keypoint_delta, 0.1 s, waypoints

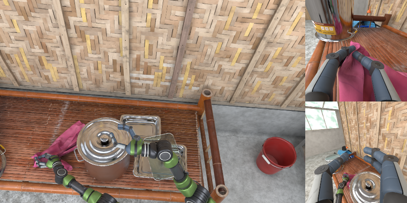R -84 1089 630, -78 -4 62, 62 0 78, 35, tips 0 -27 146, 12 26 147, -12 26 146. L -617 1686 756, -92 24 32, 34 1 94, 0, tips 0 -1 144, 12 -10 150, -12 -18 144. Camera 1783, 6 80 60, 100 -7 0

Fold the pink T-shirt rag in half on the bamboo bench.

R501499501497502494501502502t500499500i500501500m500500500 L501501501500499499500499499t500489494i500521491m500501500
